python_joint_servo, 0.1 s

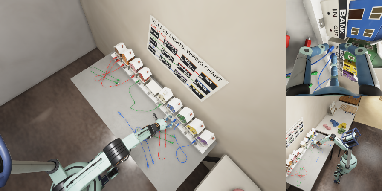R joints 5 51 89 12 -28 22, 749 -98 89, 85 -18 -49, 31 -57 76, 33, tips 0 -25 146, 20 12 146, -22 13 146. Torso joints 285. Base. Camera 388 -84 1247, 27 23 -93, 74 -67 5
arm.servo_j([0.093, 0.884, 1.546, 0.212, -0.481, 0.390])
arm.gripper.move(0.033)
arm.move_thumb(0.000, -0.025, 0.146)
arm.move_index(0.020, 0.012, 0.146)
arm.move_middle(-0.022, 0.013, 0.146)
torso.move(0.285)
base.move(0.000, 0.000, 0.000)

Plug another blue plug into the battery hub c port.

arm.servo_j([0.116, 0.822, 1.656, -0.125, -0.506, 0.646])
arm.move_index(0.022, 0.012, 0.147)
arm.move_middle(-0.021, 0.012, 0.146)
